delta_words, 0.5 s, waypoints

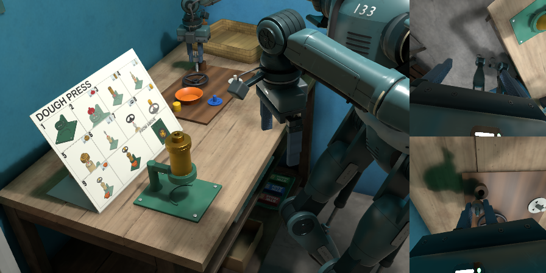R -85 705 1550, 0 100 1, 96 0 -30, 25. L 99 492 700, 0 100 0, -27 0 96, 110. Base. Camera 767, -4 56 83, 100 8 0

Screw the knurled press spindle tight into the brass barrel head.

R up 37 cw 1 close 25 L right 0 B500500500
